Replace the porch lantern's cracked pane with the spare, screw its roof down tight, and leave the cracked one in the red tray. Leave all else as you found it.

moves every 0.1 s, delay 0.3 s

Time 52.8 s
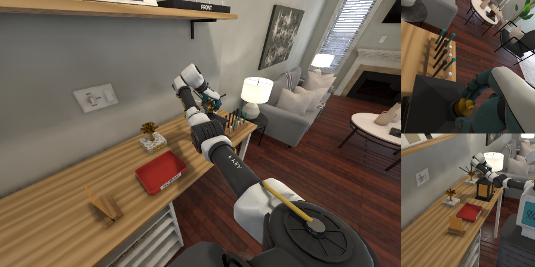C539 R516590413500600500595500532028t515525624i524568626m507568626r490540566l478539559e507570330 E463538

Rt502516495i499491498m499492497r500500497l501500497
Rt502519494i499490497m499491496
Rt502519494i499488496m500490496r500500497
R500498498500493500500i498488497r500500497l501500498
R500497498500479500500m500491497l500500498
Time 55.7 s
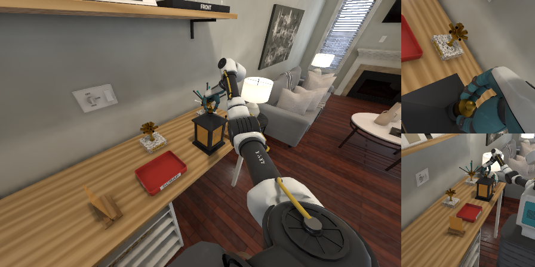C539 R516589413499600500404499527023t514527624i524565625m506564625r490543556l478542551e537569335 E463538

R500498498500550500500i500503500
R499499498500556500500i500502500m500502500r500499502l500499502
R498498498500558500500t501500500r500499504l500500503
R498498499500560500500l500499503
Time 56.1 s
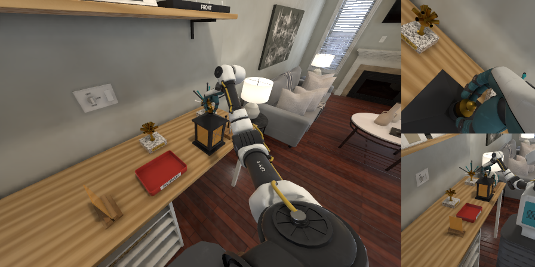C539 R516589413500600500426500567031t514523624i524569625m506569625r490543556l478542551e543582331 E463538

R499498498500560500500r500499506l501498505
R499499498500560499500m501500500r500500504
R500498498499560499500r500501503l501499504
R499498498499555499500r500500502
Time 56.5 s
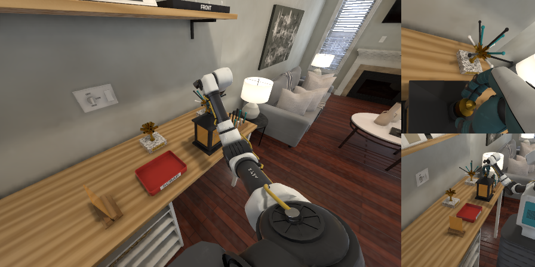C539 R516589413499600500496500600033t515523624i524571625m506571625r490542559l478541554e532591328 E463538

R499497497500548499500
R500498497500542499500l500500501
R500497498500531499500r500499501
hold
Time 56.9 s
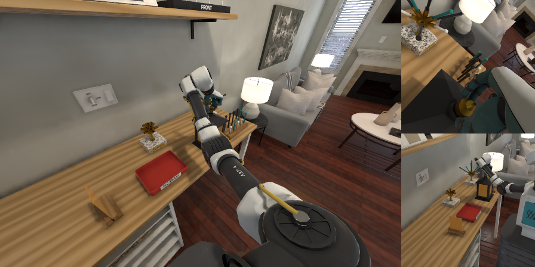C539 R516589413499600500570501572033t515523624i524571625m507571625r490542564l479539559e514584328 E463538

Rr500499501
R500499497500500500500
hold
Rt500505500i500495500m500495500
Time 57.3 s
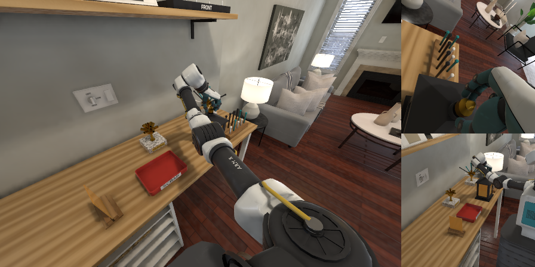C539 R516589413500600500593500536033t515523624i524571625m507571625r490540565l478539559e508571330 E463538

hold
Ri500495500m500495500
Rt501500500i500499500m500499500
Rt501507498i499496499m499496498r500500499l501500499
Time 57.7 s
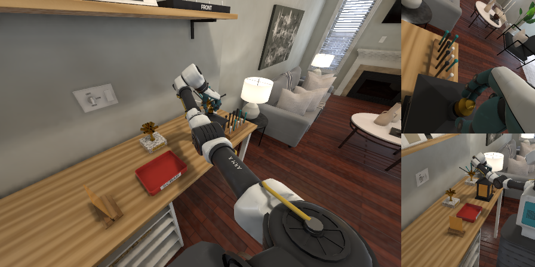C539 R516589413500600500593500536029t515525624i524569626m507568625r490540566l478539559e508572330 E463538

Rt501515496i499492498m499493497r500500497l501500497
R500498498500497500500t501519494i499490497m499491496
R500498498500483500500t501514496i499492498m500493498r500500497l501500497
R500497498500469500500t500512497r500500497l501501497
R500497498500459500500
